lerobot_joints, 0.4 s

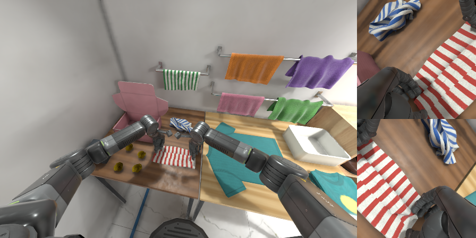R joints 57 14 -76 76 49 -79 50, 467 -14 796, -42 -7 -90, 89 16 -43, 30, tips 15 24 125, 21 69 125, 4 70 126, -12 69 122, -27 70 109. L joints 48 33 -58 83 49 -79 27, 480 192 797, -41 10 -91, -88 21 42, 31, tips 15 -24 124, 21 -70 126, 4 -69 125, -13 -70 122, -28 -69 110. Torso joints 338. Base. Head 8 42. Camera 82 13 1435, 72 10 -68, 14 -99 0
{"right_j1.pos": 57.4, "right_j2.pos": 13.7, "right_j3.pos": -75.7, "right_j4.pos": 75.8, "right_j5.pos": 48.5, "right_j6.pos": -79.0, "right_j7.pos": 50.0, "right_grip.pos": 31, "right_thumb_x.pos": 14.6, "right_thumb_y.pos": 24.2, "right_thumb_z.pos": 124.5, "right_index_x.pos": 21.3, "right_index_y.pos": 69.1, "right_index_z.pos": 125.4, "right_middle_x.pos": 4.1, "right_middle_y.pos": 69.6, "right_middle_z.pos": 125.6, "right_ring_x.pos": -12.5, "right_ring_y.pos": 68.8, "right_ring_z.pos": 121.5, "right_little_x.pos": -27.3, "right_little_y.pos": 69.8, "right_little_z.pos": 109.2, "left_j1.pos": 47.5, "left_j2.pos": 33.4, "left_j3.pos": -58.4, "left_j4.pos": 83.4, "left_j5.pos": 49.1, "left_j6.pos": -78.9, "left_j7.pos": 26.9, "left_grip.pos": 32, "left_thumb_x.pos": 15.3, "left_thumb_y.pos": -24.1, "left_thumb_z.pos": 124.2, "left_index_x.pos": 21.0, "left_index_y.pos": -69.8, "left_index_z.pos": 125.9, "left_middle_x.pos": 3.9, "left_middle_y.pos": -69.4, "left_middle_z.pos": 125.3, "left_ring_x.pos": -12.7, "left_ring_y.pos": -69.7, "left_ring_z.pos": 121.8, "left_little_x.pos": -28.1, "left_little_y.pos": -68.8, "left_little_z.pos": 109.6, "t1.pos": 337.6, "forward.pos": 0.0, "left.pos": 0.0, "turn_left.pos": 0.0, "pan.pos": 8.0, "tilt.pos": 42.1}

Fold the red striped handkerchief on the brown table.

{"right_j1.pos": 57.8, "right_j2.pos": 13.6, "right_j3.pos": -75.5, "right_j4.pos": 75.5, "right_j5.pos": 48.8, "right_j6.pos": -79.3, "right_j7.pos": 49.6, "right_grip.pos": 32, "right_thumb_x.pos": 14.8, "right_thumb_y.pos": 24.0, "right_thumb_z.pos": 124.4, "right_index_x.pos": 21.3, "right_index_y.pos": 69.4, "right_index_z.pos": 125.4, "right_middle_x.pos": 4.1, "right_middle_y.pos": 69.8, "right_middle_z.pos": 125.6, "right_ring_x.pos": -12.5, "right_ring_y.pos": 70.7, "right_ring_z.pos": 121.5, "right_little_x.pos": -27.2, "right_little_y.pos": 71.9, "right_little_z.pos": 109.2, "left_j1.pos": 48.0, "left_j2.pos": 33.2, "left_j3.pos": -58.3, "left_j4.pos": 83.1, "left_j5.pos": 49.3, "left_j6.pos": -79.3, "left_j7.pos": 26.7, "left_grip.pos": 33, "left_thumb_x.pos": 15.3, "left_thumb_y.pos": -23.7, "left_thumb_z.pos": 124.2, "left_index_x.pos": 21.4, "left_index_y.pos": -70.3, "left_index_z.pos": 125.6, "left_middle_x.pos": 3.9, "left_middle_y.pos": -70.3, "left_middle_z.pos": 125.2, "left_ring_x.pos": -12.7, "left_ring_y.pos": -70.0, "left_ring_z.pos": 122.2, "left_little_x.pos": -27.5, "left_little_y.pos": -72.5, "left_little_z.pos": 109.2, "t1.pos": 337.6, "forward.pos": -0.2, "left.pos": -0.2, "turn_left.pos": 0.0, "pan.pos": 8.1, "tilt.pos": 42.1}
